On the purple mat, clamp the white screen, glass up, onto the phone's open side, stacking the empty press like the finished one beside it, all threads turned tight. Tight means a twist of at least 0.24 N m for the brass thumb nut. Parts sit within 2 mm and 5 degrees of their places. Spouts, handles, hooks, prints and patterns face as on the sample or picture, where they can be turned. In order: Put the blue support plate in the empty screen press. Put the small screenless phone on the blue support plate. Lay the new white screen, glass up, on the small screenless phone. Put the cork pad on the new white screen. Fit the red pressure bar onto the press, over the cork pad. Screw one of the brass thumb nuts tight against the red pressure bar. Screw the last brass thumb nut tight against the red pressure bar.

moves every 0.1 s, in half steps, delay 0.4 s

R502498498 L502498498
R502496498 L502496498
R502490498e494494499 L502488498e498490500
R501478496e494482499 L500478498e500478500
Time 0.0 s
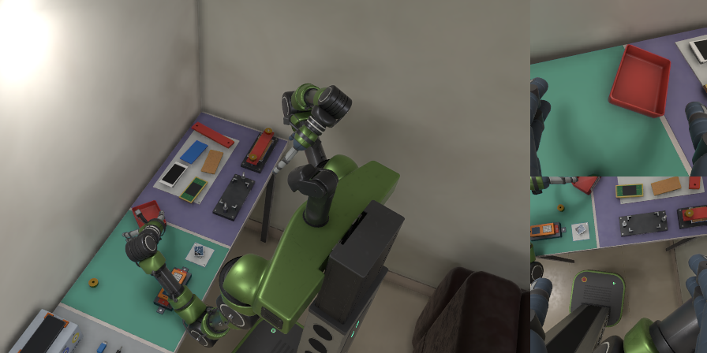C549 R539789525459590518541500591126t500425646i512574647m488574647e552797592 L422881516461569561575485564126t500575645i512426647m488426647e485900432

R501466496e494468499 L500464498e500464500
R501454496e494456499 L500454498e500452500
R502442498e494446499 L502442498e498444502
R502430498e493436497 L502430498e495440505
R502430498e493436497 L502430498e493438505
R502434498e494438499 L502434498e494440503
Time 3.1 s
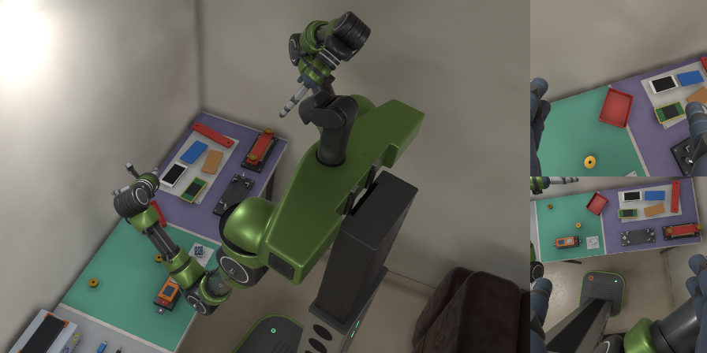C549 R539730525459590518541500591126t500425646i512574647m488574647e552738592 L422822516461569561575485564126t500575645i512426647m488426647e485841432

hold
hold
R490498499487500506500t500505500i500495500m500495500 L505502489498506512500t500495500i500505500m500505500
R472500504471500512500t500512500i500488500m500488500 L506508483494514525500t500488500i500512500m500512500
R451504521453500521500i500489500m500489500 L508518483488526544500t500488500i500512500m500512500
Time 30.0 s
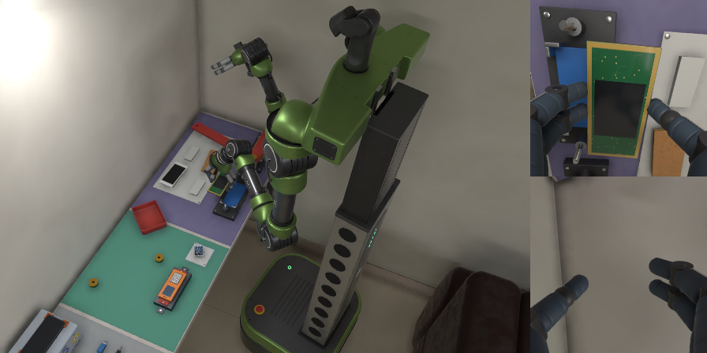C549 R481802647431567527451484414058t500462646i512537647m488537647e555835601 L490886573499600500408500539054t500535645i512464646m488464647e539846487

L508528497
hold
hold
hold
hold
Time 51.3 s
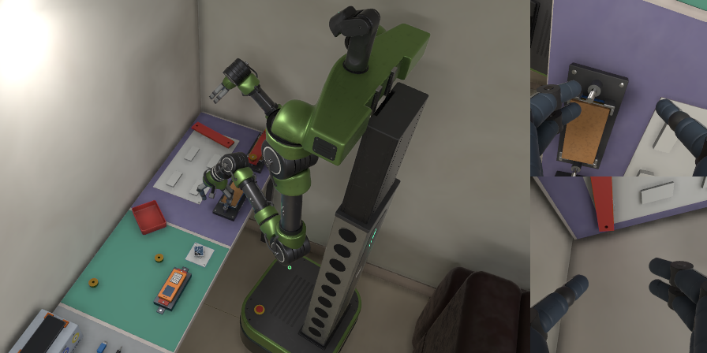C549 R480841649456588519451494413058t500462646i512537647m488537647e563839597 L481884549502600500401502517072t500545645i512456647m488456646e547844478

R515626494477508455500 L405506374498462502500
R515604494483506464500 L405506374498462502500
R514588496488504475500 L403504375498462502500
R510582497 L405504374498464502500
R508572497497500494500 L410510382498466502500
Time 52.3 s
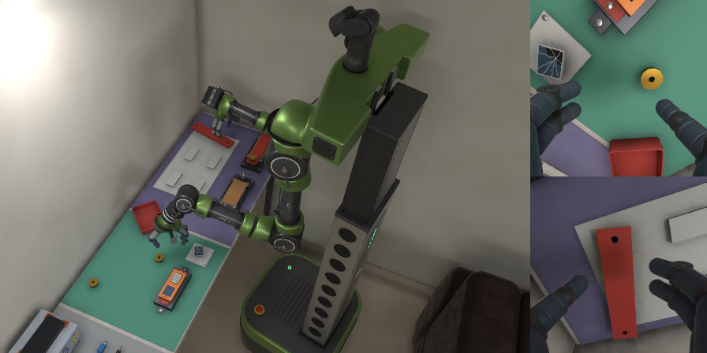C549 R484888647499600500445499417058t500462646i512537647m488537647e556835601 L443887499501600501406501465072t500545645i512456647m488456646e543846491

hold
hold
hold
hold
R488508512
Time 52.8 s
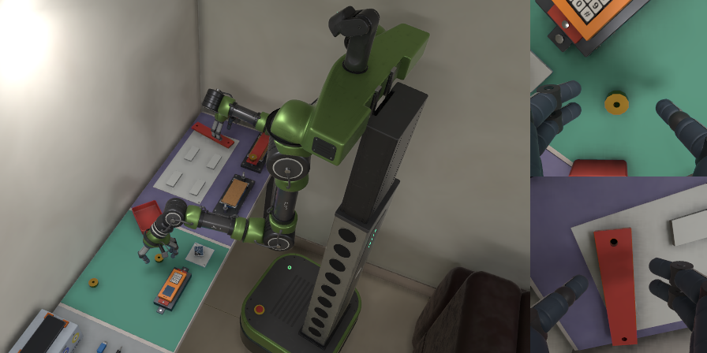C549 R484889647499600500445499416058t500462646i512537647m488537647e556835601 L438893493500600500409500460072t500545645i512456647m488456646e539846492

R473516522
R456528535
R447534540498500500500
R445542540
R451544537
R468544527
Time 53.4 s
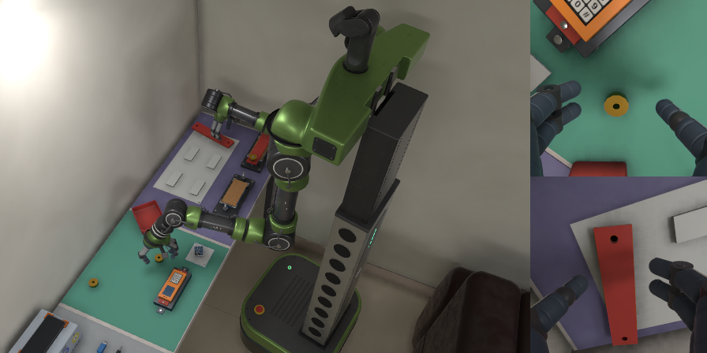C549 R482891649499600500445499416058t500462646i512537647m488537647e552832603 L438894493500600500409500460072t500545645i512456647m488456646e539846492

R482538515
R495526505
hold
hold
hold
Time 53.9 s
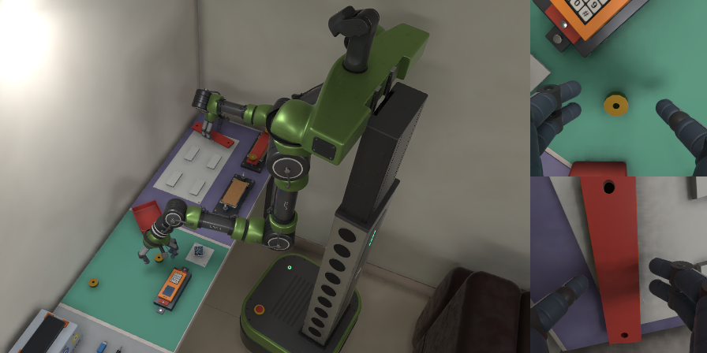C549 R472899656500600499445499416058t500462646i512537647m488537647e541824609 L437894493500600500409500460072t500545645i512456647m488456646e539846492

hold
Rt500504500i500496500m500496500
Rt500512500i500488500m500488500
Rt500512500i500488500m500488500
Rt500502500i500498500m500498500
Rt500508497i500494498m500494498
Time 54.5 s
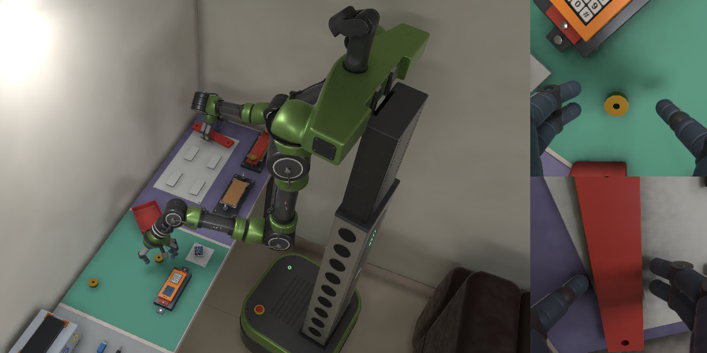C549 R471902656499600499445499416058t500462646i512537647m488537647e539822610 L438894493500600500409500460072t500545645i512456647m488456646e540846492

Rt500517495i500488497m500488497
R502494500t500522492i500483495m500483495
R502474500
R502448498500498500500t500521493i500482495m500482495
R505424489500478500500
R509412477500456500500t500520494
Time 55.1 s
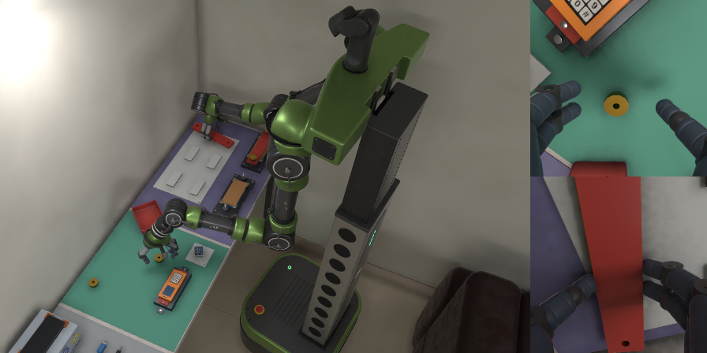C549 R472902656499600499445499416039t500472645i512528646m488528646e539822610 L438894493500600500409500460072t500545645i512456647m488456646e539846492

R519420453500438500500
R526436432502428500500
R534458412502424500500
R535474404502422500500
R536486400500422500500
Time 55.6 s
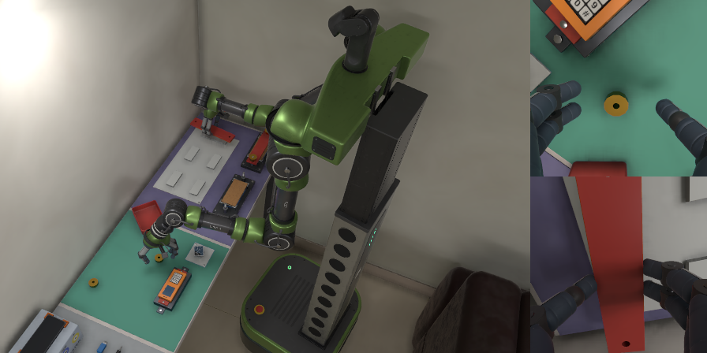C549 R472891654499600499456498410039t500472644i512528646m488528646e543826607 L438894493500600500409500460072t500545645i512456647m488456646e540846492

R536492398500422500500
R536496398500422500500
R536498398500422500500
R536498398500422500500
R538498398500422502500
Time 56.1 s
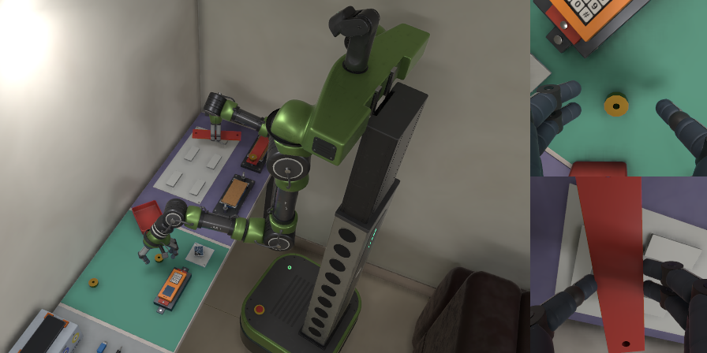C549 R478885635500600499511499401039t500472645i512528646m488528646e563839595 L438894493500600500409500460072t500545645i512456647m488456646e539846492

R536498398500422502500
R538498398500422502500
R536498398500422500500
R536498398498426500500
R536498400498436500500
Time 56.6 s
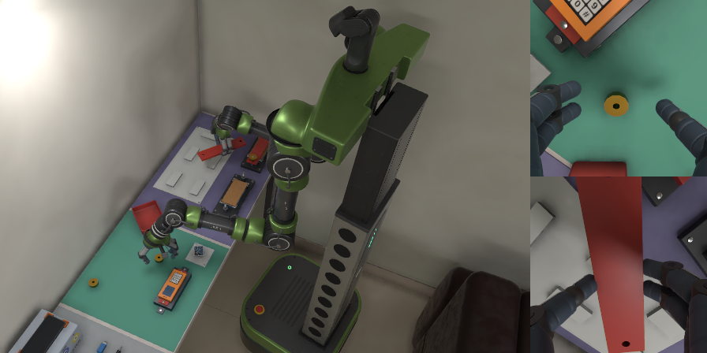C549 R485885615500600500560500420039t500472645i512528646m488528646e580844588 L438894493500600500409500460072t500545645i512456647m488456646e539846492

R535500404498450500500
R529506421498468500500
R522512440
R515512463
R508508483500498500500
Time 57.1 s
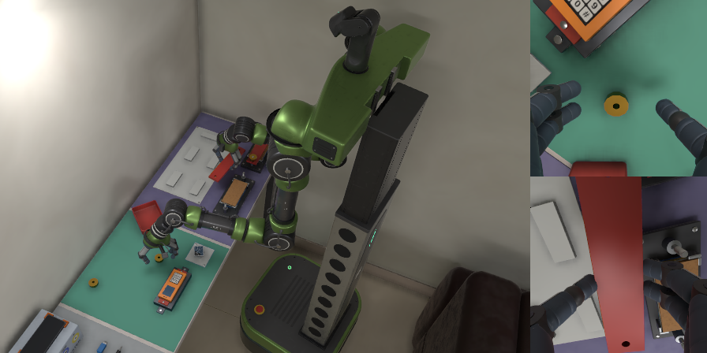C549 R491885598500600500588500453039t500472645i512528646m488528646e590845585 L438894493500600500409500460072t500545645i512456647m488456646e539846492

hold
hold
hold
hold
R509498480
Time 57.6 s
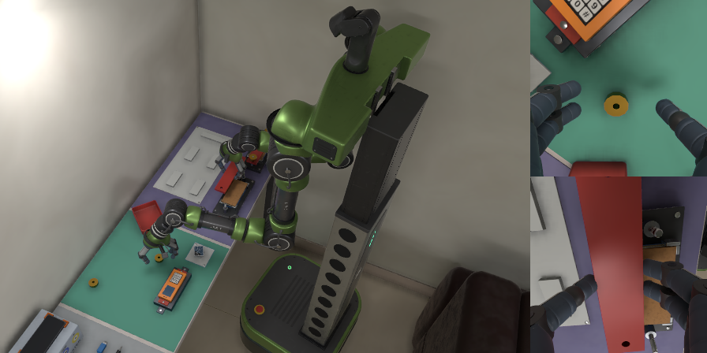C549 R494887588500600500593500463039t500472645i512528646m488528646e596846585 L438894493500600500409500460072t500545645i512456647m488456646e539846492

R515498462498500498500
R521498438
R524498428499500496500
R522498430499500496500
R518500443
R513500464
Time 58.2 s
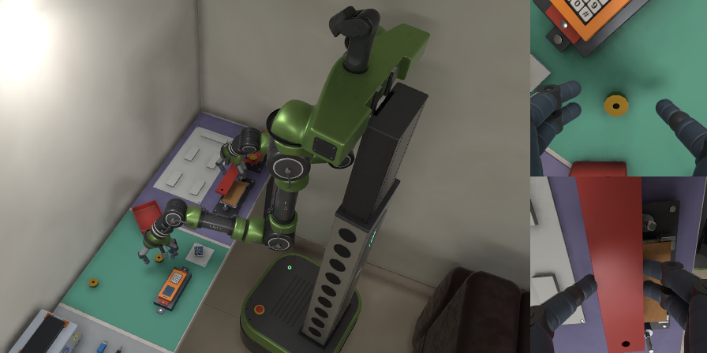C549 R496887585501600500593499463039t500472645i512528646m488528646e596846585 L438894493500600500409500460072t500545645i512456647m488456646e539846492

R507498481
hold
hold
hold
R502498500
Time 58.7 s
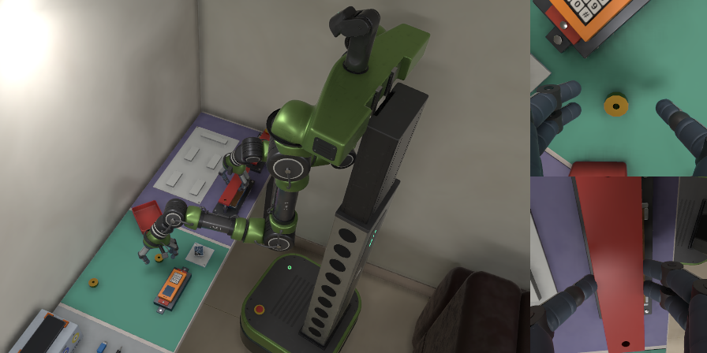C549 R499887574503600500593497463039t500472645i512528646m488528646e597846585 L438894493500600500409500460072t500545645i512456647m488456646e539846492

hold
R502502502
R504504501
R504506501
R504506499
R502506500
R502508500
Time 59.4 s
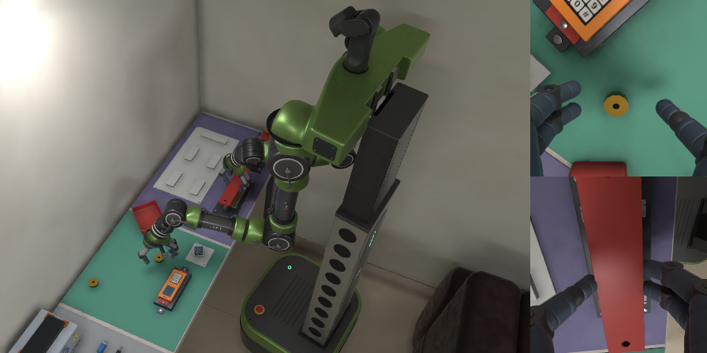C549 R499888573503600499593497463039t500472645i512528646m488528646e597846585 L438894493500600500409500460072t500545645i512456647m488456646e539846492

R502510500
R502512502
R502512502
R502514502
R504514501
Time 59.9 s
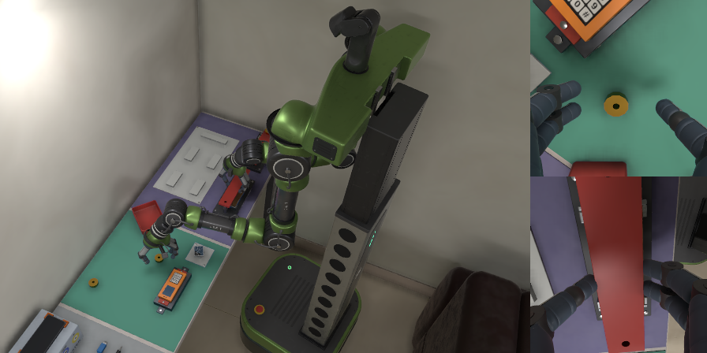C549 R499890573503600499593497463039t500472645i512528646m488528646e598846585 L438894493500600500409500460072t500545645i512456647m488456646e539846492

R504514499
R504514499
R502514502
R502512502
R502510502
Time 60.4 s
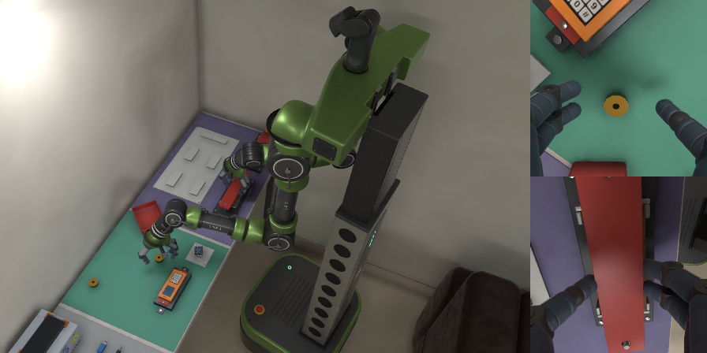C549 R499892573503600499593497463039t500472645i512528646m488528646e598846585 L438894493500600500409500460072t500545645i512456647m488456646e539846492

Rt500519495
R502498500
hold
hold
hold
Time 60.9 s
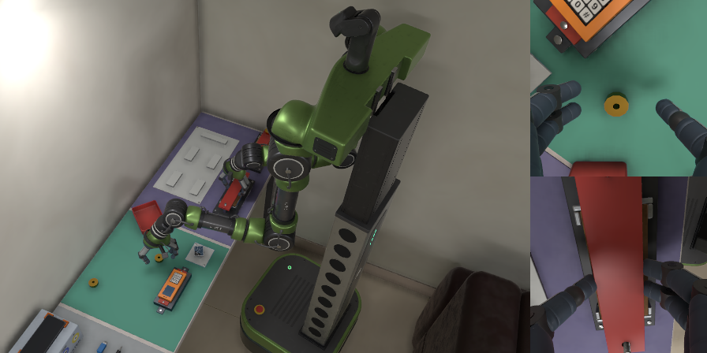C549 R499894573502600499593498463039t500472644i512528646m488528646e598846585 L438894493500600500409500460072t500545645i512456647m488456646e539846492

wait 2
R504500501
R504502501
R504506501
R504508501
R504510501
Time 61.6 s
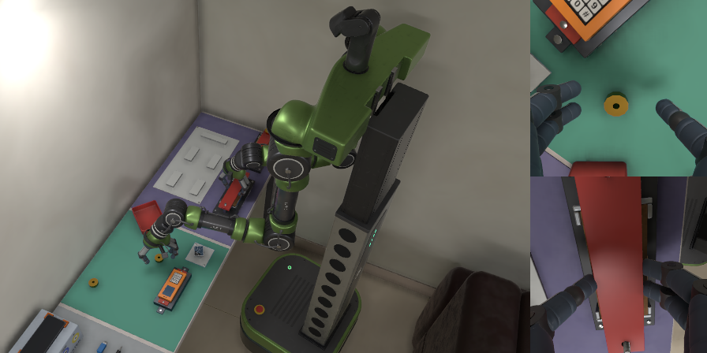C549 R499894573503600499593497463039t500472645i512528646m488528646e598846585 L438894493500600500409500460072t500545645i512456647m488456646e539846492

R504510501500500498500
hold
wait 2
R504506501500500500500
R506502501
R506498501500500502500
